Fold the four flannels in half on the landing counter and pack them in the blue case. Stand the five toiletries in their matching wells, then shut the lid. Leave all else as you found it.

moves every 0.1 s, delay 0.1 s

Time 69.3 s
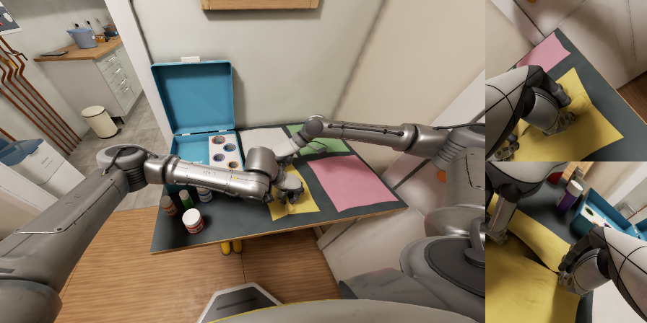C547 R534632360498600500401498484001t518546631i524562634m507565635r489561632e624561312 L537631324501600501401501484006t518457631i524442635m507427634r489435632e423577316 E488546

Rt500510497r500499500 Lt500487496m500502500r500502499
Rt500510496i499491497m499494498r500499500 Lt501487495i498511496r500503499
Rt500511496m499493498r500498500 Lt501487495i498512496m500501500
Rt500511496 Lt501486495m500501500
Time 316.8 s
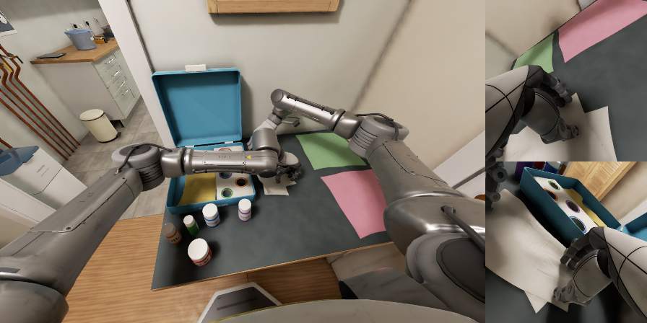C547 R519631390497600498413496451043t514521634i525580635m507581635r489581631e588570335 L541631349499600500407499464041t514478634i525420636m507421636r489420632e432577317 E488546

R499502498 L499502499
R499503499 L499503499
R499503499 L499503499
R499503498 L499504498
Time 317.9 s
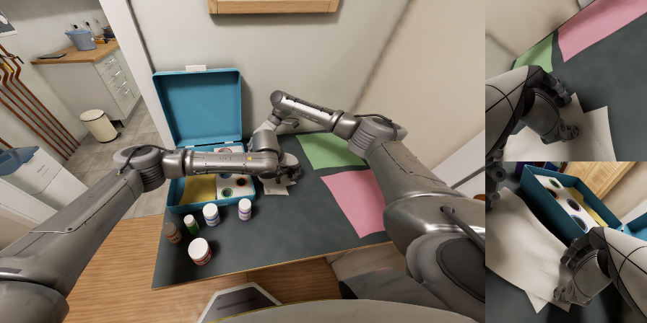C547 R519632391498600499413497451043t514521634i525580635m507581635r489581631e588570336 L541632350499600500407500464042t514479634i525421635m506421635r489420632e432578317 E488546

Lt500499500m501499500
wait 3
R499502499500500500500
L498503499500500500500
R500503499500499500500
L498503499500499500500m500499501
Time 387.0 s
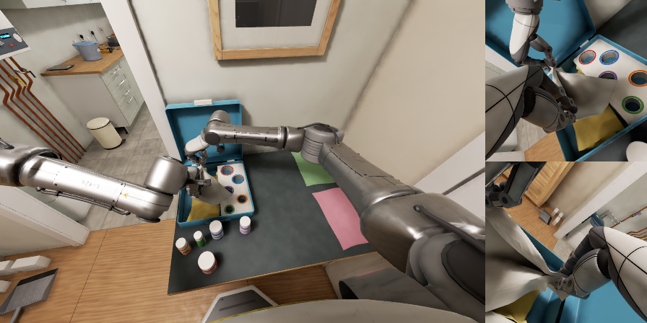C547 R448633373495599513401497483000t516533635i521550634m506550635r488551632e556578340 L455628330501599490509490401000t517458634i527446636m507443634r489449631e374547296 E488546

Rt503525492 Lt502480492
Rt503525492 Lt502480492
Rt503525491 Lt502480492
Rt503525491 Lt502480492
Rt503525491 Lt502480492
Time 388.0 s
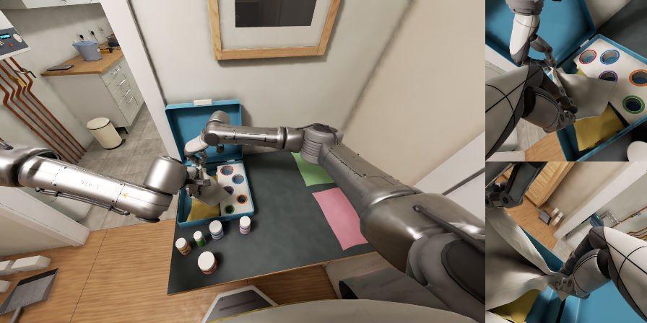C547 R448633373495599514401497483001t516533635i521550634m506550635r488551632e556579340 L455628331501599490509490401000t517458634i527446636m507443634r489449631e373547296 E488546

Rt503525491 L500499498500501500500t502480492
R499500497t503525491 L499499497498502500500t502480492
R496501494499500500500t503525491 L496500494497502500500t502480492
R494502491498500500500t503525492 L494501492495503500500t502480492
R492503490498500500500t503525492 L491502490493504500500t502480492
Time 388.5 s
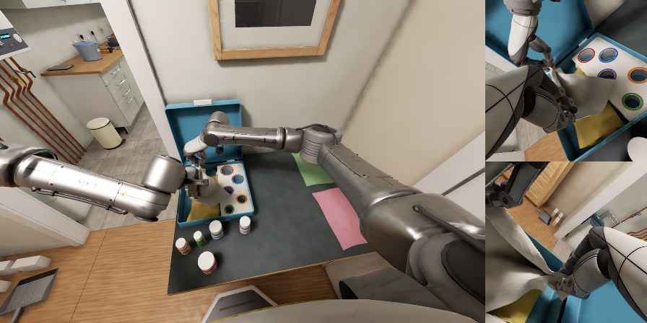C547 R447634372495599513401497483000t516533635i521550634m506550635r488551632e555579340 L454628329500599487507487401000t517458634i527446636m507443634r489449631e372546295 E488546

R491505488498500500500t503525492 L489501488492504499500t502480492
R490506486497500500500t503525491 L489502486491505499500t502480492
R490505485t503525491e490503500 L489502486491506500500t502480492e493487491
R490505485498500500500t503525491 L489502487491506501500t502480492
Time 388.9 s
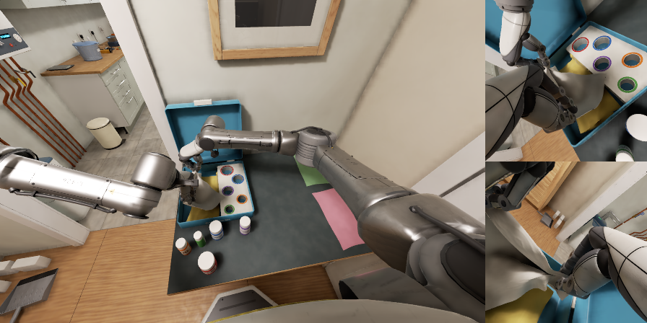C547 R442636367495599509401497483001t516533635i521550634m506550635r488551632e552581339 L450629324500597476500476403000t517458634i527446636m507443634r489449631e368543290 E488546

R491506485498500500500t503525491 L490502488491506501500t502480492
R492506486498500500500t503525492 L490503488492506501500t502480492
R493505487t503525492 L491503489493506500500t502480492
R494504488499500500500t503525491 L493502490494504500500t502480492
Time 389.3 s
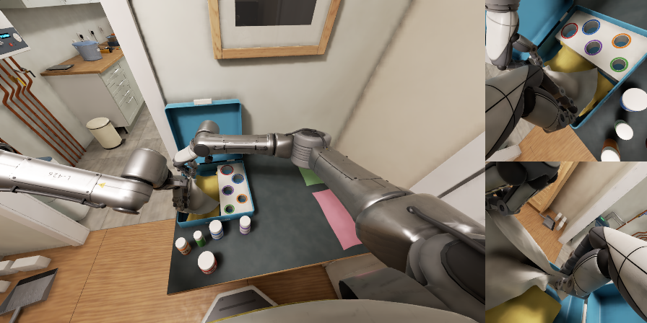C547 R438638361495600506401496483001t516533635i521550634m506550635r488551632e548582339 L444630319496593463491463407000t517458634i527446636m507443634r489449631e366538287 E488546

R496503490t503525491 L495501492495503501500t502480492
R498502493499500500500t503525491 L497501495497503501500t502480492
Rt503525492 Lt502480492
Rt503525492 Lt502480492
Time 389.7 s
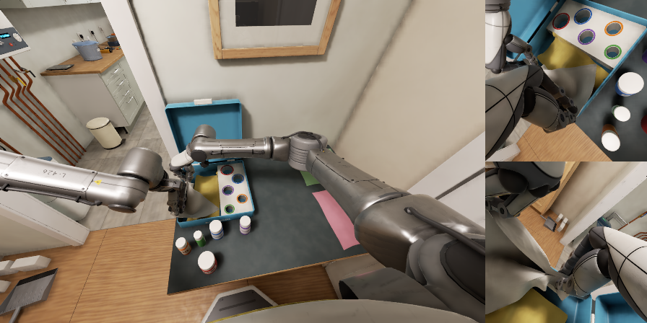C547 R435640357496600504401496483000t516533635i521550634m506550635r488551632e547584338 L441631315494590457486457411000t517458634i527446636m507443634r489449631e365536285 E488546

Rt503525491 Lt502480492
Rt503525491 Lt502480492
Rt503525491 Lt502480492
Rt503525492 Lt502480492
Rt503525492 Lt502480492
Rt503525491 Lt502480492
Rt503525491 Lt502480492
Rt503525491 Lt502480492
Rt503525492 Lt502480492
Rt503525492 Lt502480492
Rt503525491 Lt502480492
Rt503525491 Lt502480492
Rt503525491 Lt502480492
Rt503525492 Lt502480492
Rt503525492 Lt502480492
Rt503525491 Lt502480492
Rt503525491 Lt502480492
Rt503525491 Lt502480492
Rt503525492 Lt502480492
Rt503525492 Lt502480492
Rt503525491 Lt502480492
Rt503525491 Lt502480492
Rt503525491 Lt502480492
Rt503525492 Lt502480492
Rt503525492 Lt502480492
Rt503525491 Lt502480492
Rt503525491 Lt502480492
Rt503525491 Lt502480492
Rt503525492 Lt502480492
Rt503525492 Lt502480492
Rt503525491 Lt502480492
Rt503525491 Lt502480492
Rt503525491 Lt502480492
Rt503525492 Lt502480492
Rt503525492 Lt502480492
Rt503525491 Lt502480492
Rt503525491 Lt502480492
Rt503525491 Lt502480492
Rt503525492 Lt502480492
Rt503525492 Lt502480492
Rt503525491 Lt502480492
Rt503525491 Lt502480492
Rt503525491 Lt502480492
Rt503525492 Lt502480492
Rt503525492 Lt502480492
Rt503525491 Lt502480492
Rt503525491 Lt502480492
R500499502501500500500t503525491 L500500501501499500500t502480492
R499500505t503525492 L499501504502498500500t502480492
R498501508501500500500t503525492 L498503508504497500500t502480492
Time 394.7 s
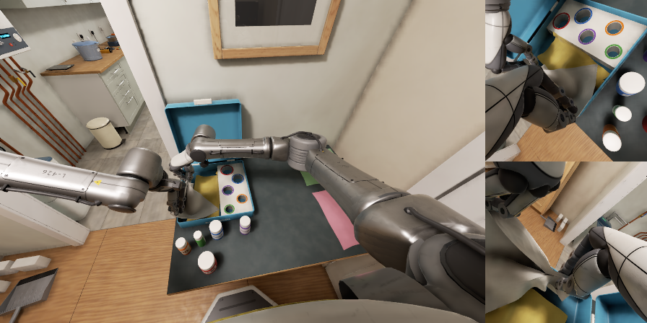C547 R435640358496600505401496483000t516533635i521550634m506550635r488551632e546584338 L441631316494590458487457410000t517458634i527446636m507443634r489449631e364536285 E488546

R498501512502500501500t503525491 L497505511506496500500t502480492
R498502513503500501500t503525491 L497507512507496499500t502480492
R498504514503500500500t503525491 L498508512508495499500t502480492
R499506514503500500500t503525492 L499510512508495500500t502480492
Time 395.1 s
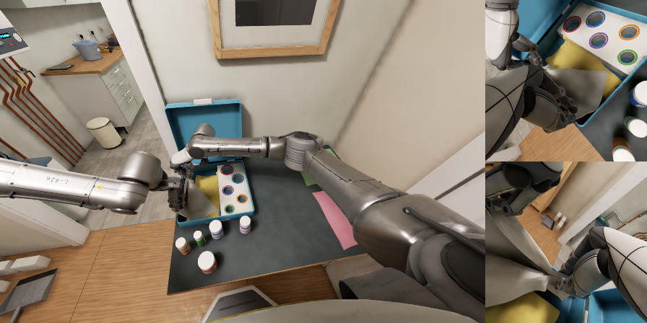C547 R434642363495600508401496483000t516533635i521550634m506550635r488551632e544584338 L440634321497594466492465407000t517458634i527446636m507443634r489449631e363540284 E488546

R500507513504500501500t503525492 L501513512508495500500t502480492
R502507511504500501500t503525491 L503514511508496500500t502480492e501518504
R504507509503500501500t503525491 L504513508508496500500t502480492
R506507507503500500500t503525491 L507512507507496500500t502480492
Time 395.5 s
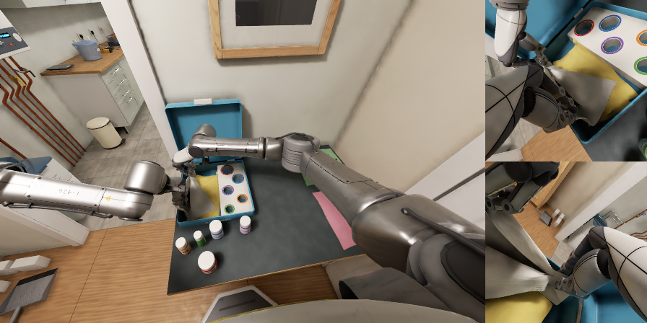C547 R434645369494599512402497483001t516533635i521550634m506550635r488551632e542584337 L440640327499597477498477403000t517458634i527446636m507443634r489449631e363548285 E488546

R509507506503500500500t503525492 L511512506506497500500t502480492
R511507505503500500500t503525492 L515511505506498500500t502480492
R513507505503501500500t503525491 L517511505506498500500t502480492
R513506504503501500500t503525491 L518511504505498500500t502481492
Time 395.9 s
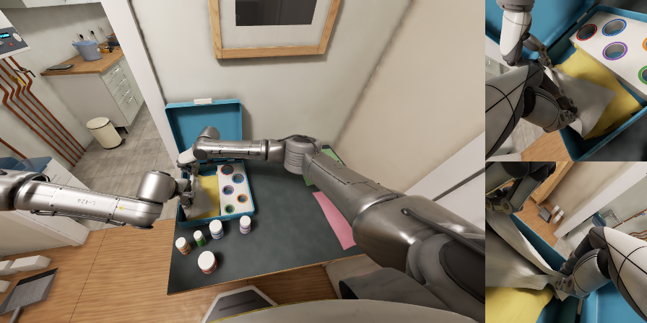C547 R437649373495598517402498483001t516533635i521550634m506550635r488551632e544586337 L445645331500599486503486401000t518455633i526448635m506443634r489449631e366557287 E488546

R513505504t503525491 L517510503504498500500t501483493
R514504503501500500500t503525492 L517509503503498500500t501483493
R514504502501500500500t503525492 L517508503503498500500t501483493e515513512
R513504502501500500500t503525491 L516508502503498500500t501483493e515512511
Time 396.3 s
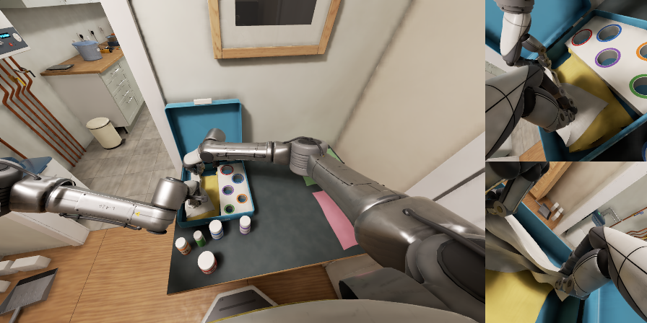C547 R442651375495598519401498483001t516533635i521550634m506550635r488551632e548588337 L452650333501600491506491401000t518455633i526448635m506443634r489449631e371565292 E488546

R511503502t503525491 L514506501503499500500t501483493
R508502501t503525491 L511505500502499500500t501483493
R506501500501500500500t503525492 L507503500t501483493
R504500499t503525492 L504501500t501483493
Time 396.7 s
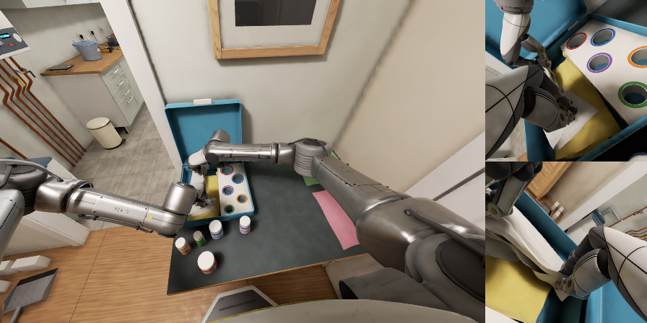C547 R446653376495598520401498483000t516533635i521550634m506550635r488551632e552589336 L457653334501600494508494400000t518455633i526448635m506443634r489449631e376570295 E488546

Rt503525491 L502499499t501483493
Rt503525491 Lt501483493
Rt503525491 Lt501483493
Rt503525492 Lt501483493
R502499499t503525492 L502500499501500501500t501483493
R503500499499500500500t503525491 L503501499501499501500t501483493
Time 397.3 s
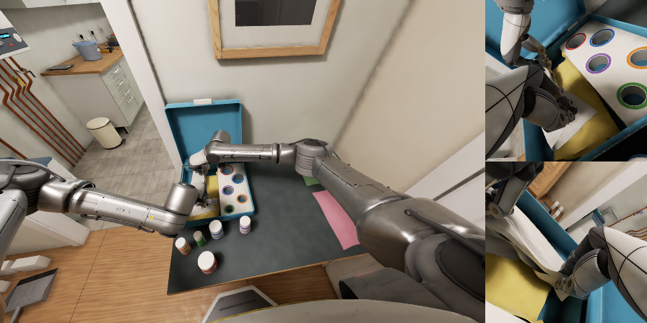C547 R447653376495598521401498483001t516533635i521550634m506550635r488551632e553589336 L457653334501600494508494400000t518455633i526448635m506443634r489449631e377571296 E488546

R504501500498500500500t503525491 L505502498501498500500t501483493
R504502500498500500500t503525491 L506503498502498500500t501483493
R503503499498500499500t503525492 L505504498503498501500t501483493
R503504499498500499500t503525492 L504504498t501483493
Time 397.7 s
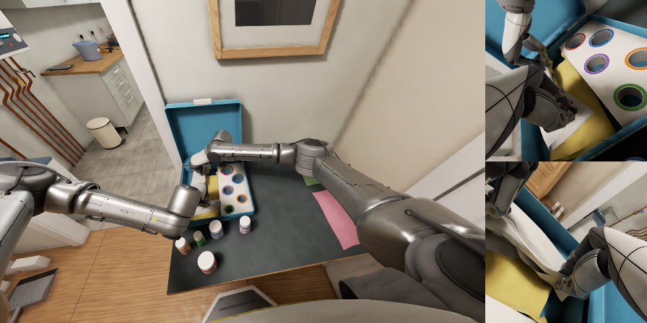C547 R448654376495598518401498483000t516533635i521550634m506550635r488551632e553589336 L459654334501600496510496401000t518455633i526448635m506443634r489449631e378574297 E488546

R501505499498500499500t503525491e493498501 L503503498502499500500t501483493
R499505499498500499500t503525491 L502503498502499500500t501483493
R498504498t503525491 L501503498t501483493
R498504498499500500500t503525492 L500502499501499501500t501483493
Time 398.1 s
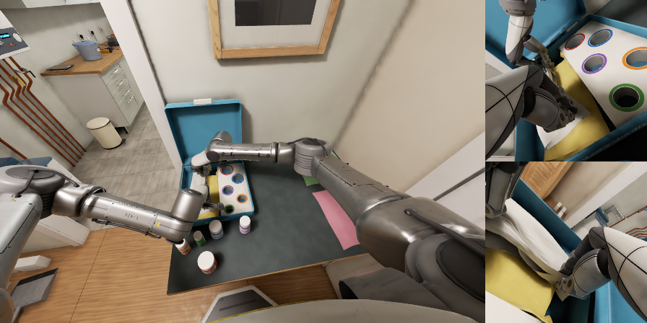C547 R448657376496599515401499483001t516533635i521550634m506550635r488551632e551588336 L460656333500600500512500401000t518455633i526448635m506443634r489449631e380577297 E488546

R498504498t503525492 L501502499t501483493
R498503499499500500500t503525492 Lt501483493
Rt503525491 Lt501483493
Rt503525491 Lt501483493
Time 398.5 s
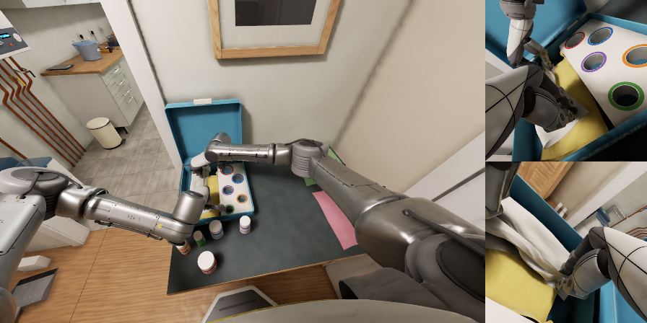C547 R447659376496599513401499483001t516533635i521550634m506550635r488551632e549589336 L460657333499600500513500401000t518455633i526448635m506443634r489449631e381578297 E488546

Rt503525491 Lt501483493
Rt503525491 Lt501483493
Rt503525492 Lt501483493
Rt503525492 Lt501483493
R501500499t503525491 Lt501483493
R501501499t503525491 Lt501483493
R501501499t503525491 Lt501483493
